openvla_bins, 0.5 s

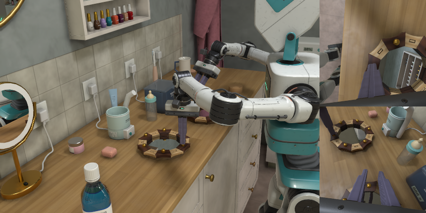R 149 -51 1582, -50 86 -1, -55 -31 78, 29. L 92 136 1351, 3 92 40, -98 -5 19, 0. Base. Camera 715, -5 -92 -39

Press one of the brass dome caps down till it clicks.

128 128 128 128 128 128 57 127 102 117 128 128 128 0 128 128 128
